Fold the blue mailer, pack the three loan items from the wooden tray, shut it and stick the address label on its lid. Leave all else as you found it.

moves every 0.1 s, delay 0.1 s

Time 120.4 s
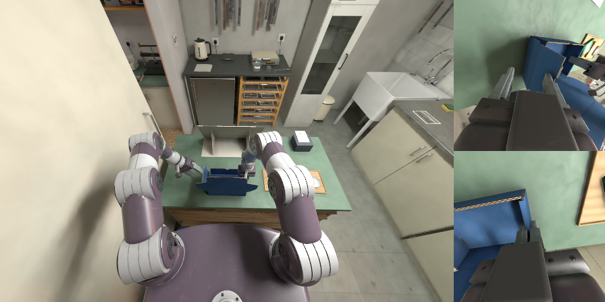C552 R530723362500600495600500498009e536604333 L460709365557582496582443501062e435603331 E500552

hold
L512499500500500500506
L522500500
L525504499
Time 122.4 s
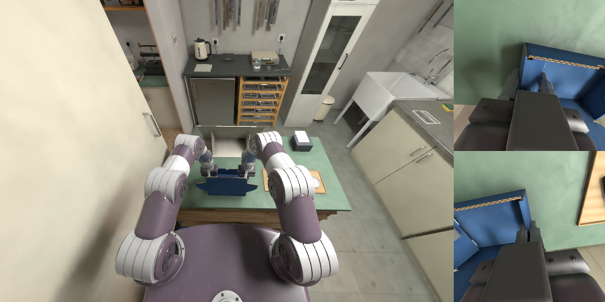C552 R529723362500600495600500498009e535603333 L478728365507600495600493501042e468610335 E500552

L496507499500500499472
L495507499500499498500
L495507499500499497500
L495507499
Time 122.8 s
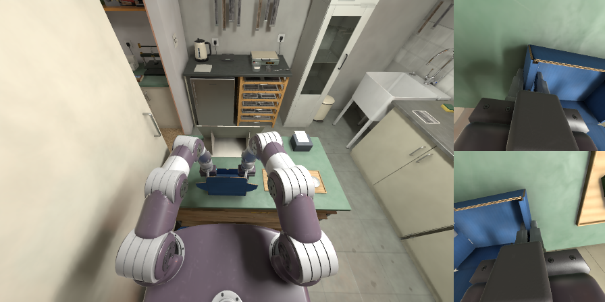C552 R529723362500600495600500498009e535604334 L477729366509599496600491500025e466611336 E500552

L496507499499499502500
L495508498499499510500
L494508498499498517500
L493509498499498521500
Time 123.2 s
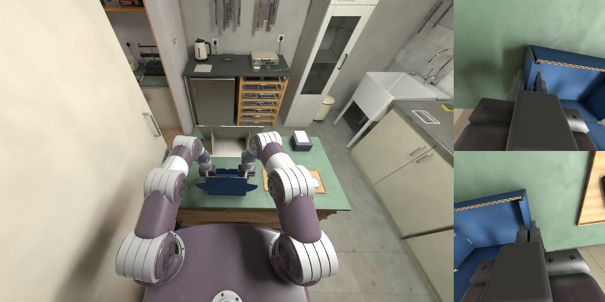C552 R529723362500600495600500498009e535604334 L476729366508600496600492500024e466611336 E500552

L492510498499499522500
L493510498499499517500
L495509498499499512500
hold
